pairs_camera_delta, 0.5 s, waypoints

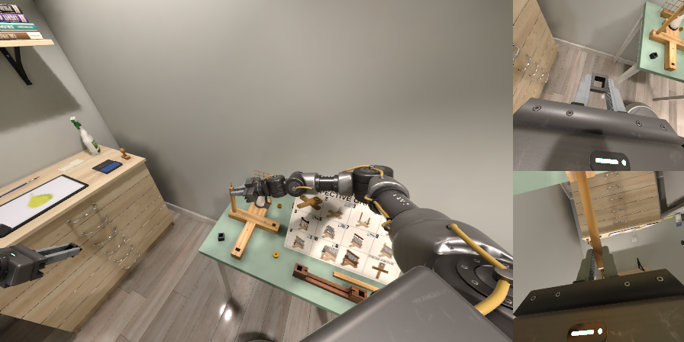R -97 94 773, -87 16 47, -29 59 -75, 15. L -547 231 500, 23 11 97, 95 20 -25, 26. Base. Head -23 39. Camera 1522, 0 -78 -63

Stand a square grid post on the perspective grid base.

R: position x=+0 y=+1 z=+0 rotation rx=+0.1 ry=+0.4 rz=+0.2 grip=+17 | L: position x=+0 y=+0 z=+0 rotation rx=+0.2 ry=-0.2 rz=+0.1 grip=-25 | base forward=+0 left=+0 turn_left=+0.1
